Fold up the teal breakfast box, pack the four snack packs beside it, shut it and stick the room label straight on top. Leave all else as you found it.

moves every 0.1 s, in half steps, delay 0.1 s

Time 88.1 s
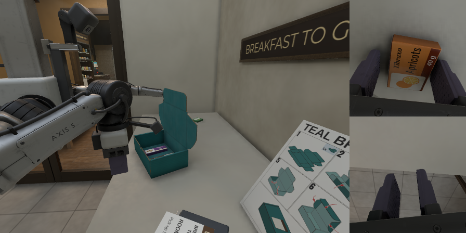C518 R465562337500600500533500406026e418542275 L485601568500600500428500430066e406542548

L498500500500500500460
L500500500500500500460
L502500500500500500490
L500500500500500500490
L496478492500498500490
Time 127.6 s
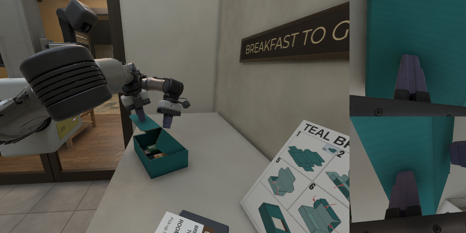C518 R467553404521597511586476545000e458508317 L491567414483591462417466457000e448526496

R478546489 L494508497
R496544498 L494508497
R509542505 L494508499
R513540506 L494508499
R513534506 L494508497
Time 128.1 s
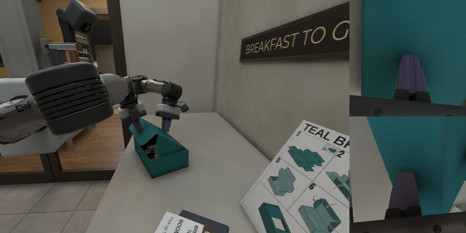C518 R464565403521597511586476545000e459514316 L489570413483591462417466457000e448528496

R511528507 L491510495
R509526505e505508505 L491512495e500498500
R504524503 L491512493
R500522500 L491514493
R496522498 L489516493
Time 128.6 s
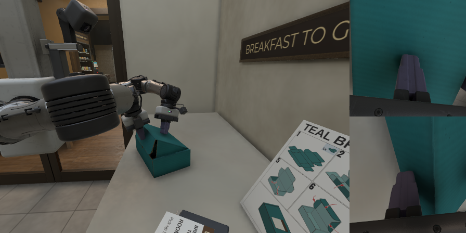C518 R466573404521597511586476545000e461517318 L488572412483591462417466456000e448528497

R492520497 L489518493
R489526493 L487524492
R485526492 L485528492
R480520488 L485532492
R473506473497500506500 L485534490
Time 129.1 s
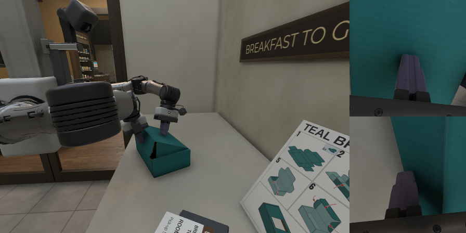C518 R464577403522597511586475545000e462520317 L487573412483591462417466456000e448529497

R469486457494500513500 L487528492500500498500
R486474455494500513500 L495514495505500487500
R505478461495500511500 L498514498511500476500
R512480464495500509500 L498516498513500474500
R512478464495500509500 L498516498513500474500
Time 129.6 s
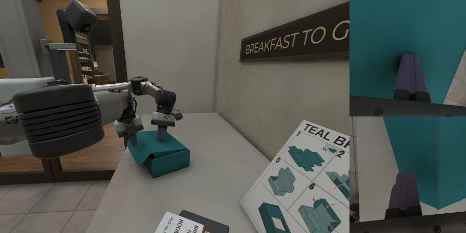C518 R460575393513599507588485546000e456520309 L485578411491594466414475455000e448528497

R512478464495500509500e476490471 L498516498513500476500e499470492
R512480464497500508500e477490473 L498514500510500481500e497474492
R514480464495500509500 L498514500505500489500
R512480462495500509500 L498516500
R512480464495500509500
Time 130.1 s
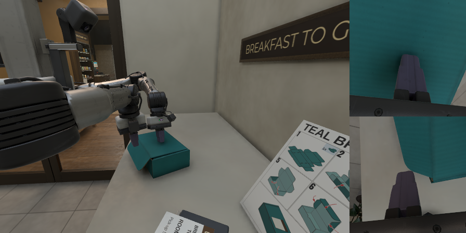C518 R463569383505600503588494546000e450518301 L485581410509596475411496454000e448522496

R510482467495500507500 L498510500
R506488479497500504500 L498480500
L498452500
L500456500500500500500
hold
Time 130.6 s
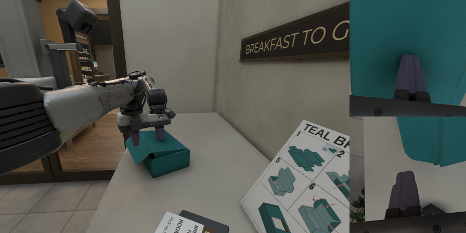C518 R465565376500600500589500546000e447518297 L484576410509596475411496454000e447520496

hold
hold
hold
hold
R491492521503500494500 L504502503495500511500
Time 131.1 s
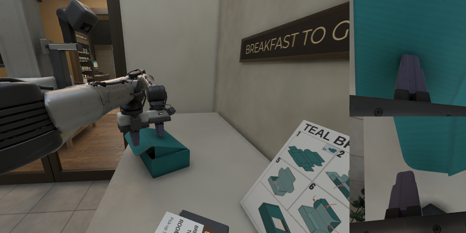C518 R465565377500600500589500546000e447518297 L484574410509596475411496454000e447519496

R481486541506500487500 L509502505490500519500
R478486549508500485500 L511502507487500524500
R478492549508500487500 L511502507487500524500
R478500549508500487500e520480534 L511502505487500524500e504528502
R478504549508500487500 L511502505487500524500e504524498
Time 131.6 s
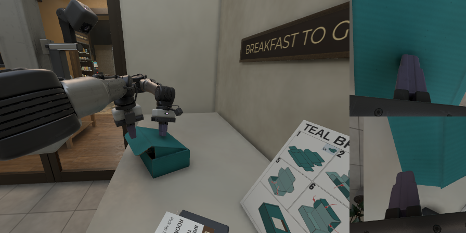C518 R460563388511599506588487546000e451515302 L487574412491594466414475455000e448526497

R476506549508500487500 L506500503e503516496
R478506547506498487500 L504494503498498504500
R485504528505498491500 L504490502
R495502509 L504492502500500500500
L504492500
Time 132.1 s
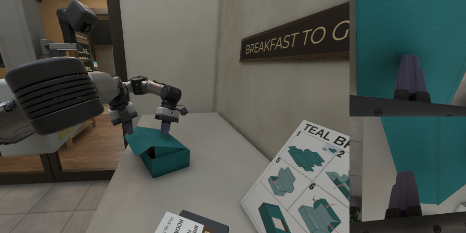C518 R455564398522597512586475546000e456511312 L488573413483591462417466456000e448529496

L504492502
hold
R500500502
hold
hold
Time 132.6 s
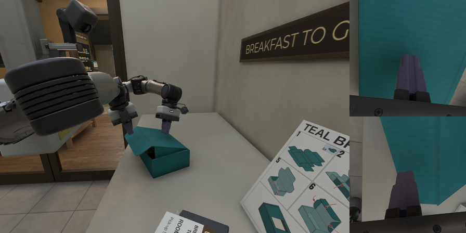C518 R455564398521597512586475545000e456511312 L489572413483591462417466456000e448528496

hold
hold
R491510495493500511500 L502498502
R480522488487500522500 L504498502
R478528489487500526500
R481528490487500524500
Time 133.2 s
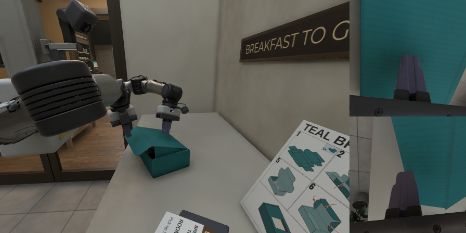C518 R453567397511599506588487547000e457512313 L490571413483591462417466456000e448528496

R485534492490500517500
R489542493495500509500
R494546497498500504500
R498544500e509518505
R506530503
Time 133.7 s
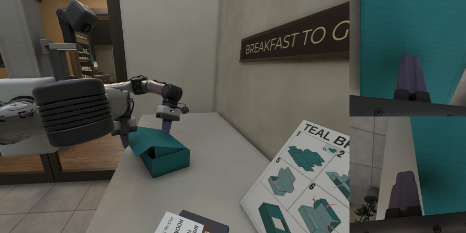C518 R450578395500600500588500547000e460518315 L489571413483591462417466456000e448528496

R513512506
R513506506
R509502505
R509494505
R509486505
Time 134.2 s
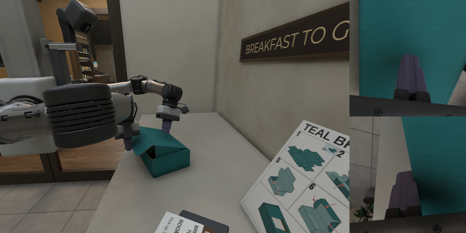C518 R452581396500600500588500547000e461520316 L489572413483591462417466456000e448528496

R511482505
R511482505
R513482506
R513482508
R509490505
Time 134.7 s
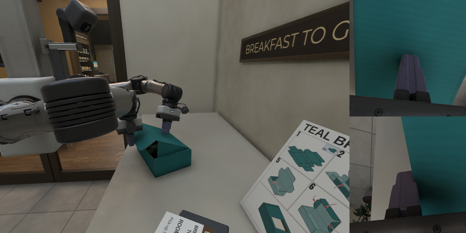C518 R455576398500600500588500547000e461518317 L489572413483591462417466456000e448528496

hold
R500500500
hold
hold
R491486495 L522498513508502503500
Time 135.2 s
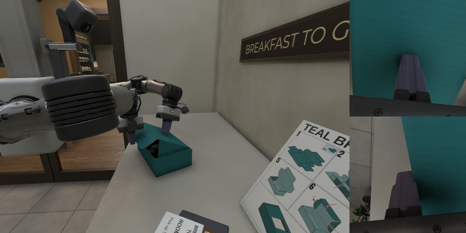C518 R456575398500600500588500547000e461517318 L490572413483591462417466456000e448528496

R485468490502500498500 L544500529515506508500
R489456491506500487500 L555512536517508510500
R498456498511500478500 L555524538519508510500
R515474508513500474500 L553532538521508509500
R532492516515498474500 L549538536519506510500
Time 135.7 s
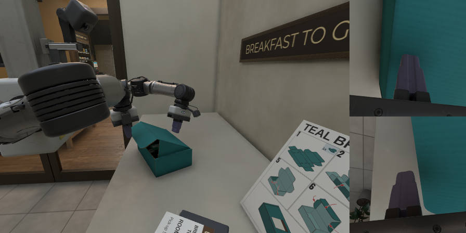C518 R454566397511599506588487546000e458513314 L502574422474594476417466456000e450529486

R524502511510498483500e496496497 L537546526511504507500
R509502505e498496500 L526550515
L507538505502500500500
R500500500 L492518497
L487508495
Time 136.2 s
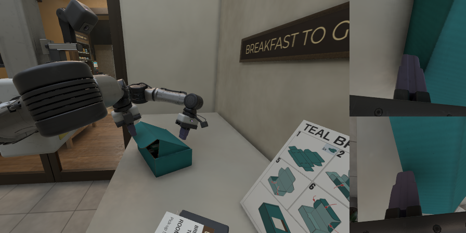C518 R458566399521597512585476546000e457512313 L508585426470594483417465456000e451537473

L489506493e499496512
L489506493e499492510
L489506493
L491504495
hold
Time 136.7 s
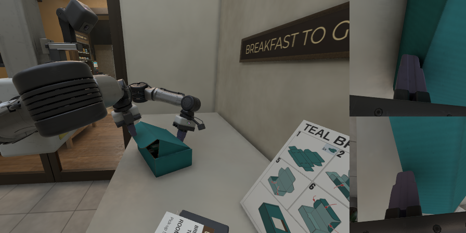C518 R458566399521597512585476546000e457512313 L505587424470594484417466455000e451536477

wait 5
L500500498
hold
hold
hold
R502508504500502500500
R505518507
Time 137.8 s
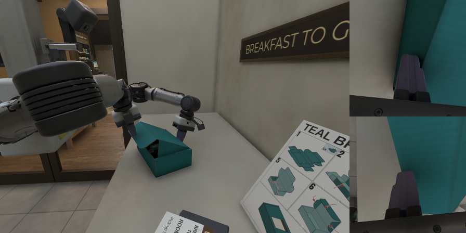C518 R458566399521597512585476546000e457512313 L505587424470594484417466455000e451536477

R509524509500502500500
R513524506
R517522508
R522518511
R528510515
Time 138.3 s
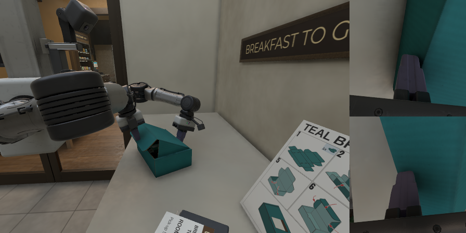C518 R462572402521597511586476545000e460516316 L505587424470594484417466455000e451536477

R530504516
R532500516
R534496516
R532496516
R526498513
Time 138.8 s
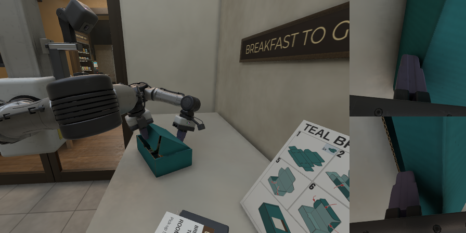C518 R470573406521597511586476545000e462517319 L505587424470594484417466455000e451536477

R515500508
R506500503
hold
hold
R498512498
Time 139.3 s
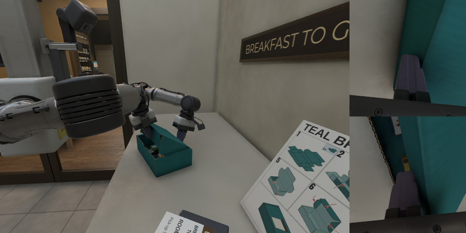C518 R472573407521597511586476545000e463517321 L505587424470594484417466455000e451536477

R496522497
R493530495e500506500
R491532495500500500500e502510498
R489530495
R487528494
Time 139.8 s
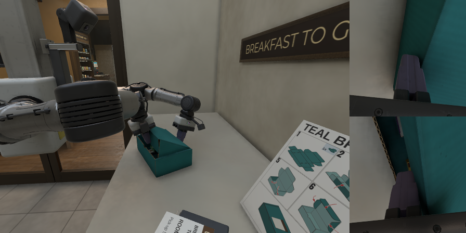C518 R471579406521597512586476545000e463519320 L505586424470594484417466455000e451536477

R487518492
R483508490
R478500489
R476496485 L500496498
R476486471497500506500 L502472500
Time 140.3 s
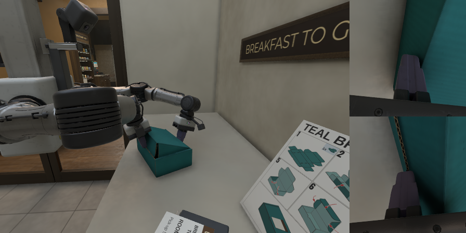C518 R466582404521597512586476545000e463521319 L505586424470594484417466455000e451536477

R479474456494500513500 L504446502
R494468452492500513500 L493442491494498497500
R511470454493500511500 L475452479487496494500
R517472460495500511500 L460466471483494490500
R517472460493500511500 L451476464480492488500e490480564
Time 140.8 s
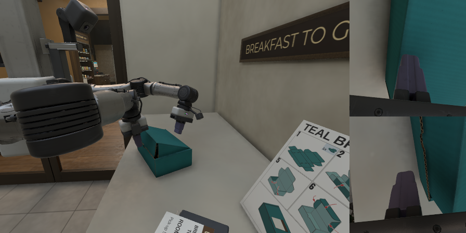C518 R464575392512599507588486546000e457519309 L502574421474594477417466456000e451530481

R517472458493500511500e477488473 L445486460479492491500
R517472458493500511500e477488473 L446494466479492491500
R519472457493500511500e479492474 L465498480485494494500
R517474462495500511500e481496478 L487500494
R511482474
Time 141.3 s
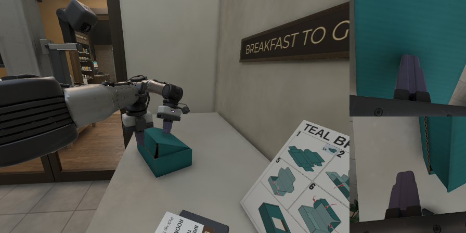C518 R469567381502600501588498547000e450517302 L490572413483591462417466456000e448528496

hold
hold
hold
hold
L500508500
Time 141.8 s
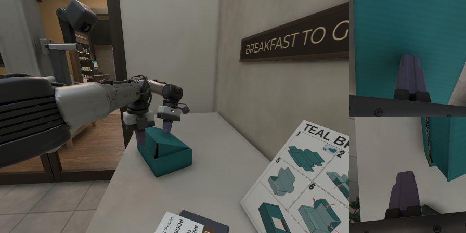C518 R470565379500600501589500547000e449517300 L490572413483591461417466456000e448528496

L500518500
L498520500
L496518500
L496516498
L494520499502498498500
